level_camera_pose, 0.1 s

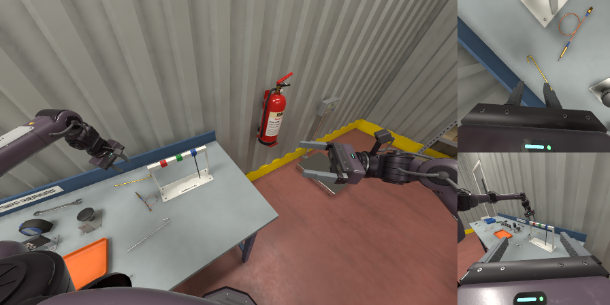R 217 305 306, -97 7 25, 25 1 97, 110. L -471 506 461, 4 96 29, -34 28 -90, 40. Base. Camera 1503, 0 68 73, 100 0 0
R554576327403507525525501597110 L382627365504596529466528410040 B500500500

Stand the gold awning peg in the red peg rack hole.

R554576327403507525525500597110 L380631366503597522480522405040
